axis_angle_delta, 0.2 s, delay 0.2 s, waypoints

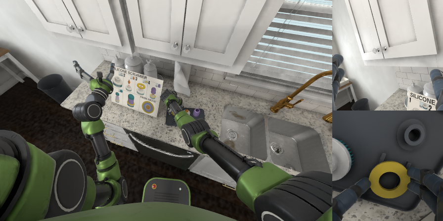R 649 -20 939, 0 0 -100, -46 89 1, 53, tips 0 -34 145, 12 36 146, -12 37 146. L 561 367 1416, 86 47 21, 51 -79 -34, 126, tips 0 75 145, 12 -74 147, -12 -74 147. Base. Head 5 57. Camera 104 8 1796, 54 5 -84, 9 -100 0

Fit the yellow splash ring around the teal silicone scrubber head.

right position: 2.1 -0.8 4.0; rotation: 0.77 -0.40 -0.51 6.7; gripper: 3.9; thumb: 0.0 1.6 -0.4; index: 0.0 -1.4 -0.2; middle: 0.0 -1.7 -0.3
left position: 0.0 -0.1 0.0; index: 0.0 0.0 0.0; middle: 0.0 0.0 0.0
base: 0.0 0.0 0.1
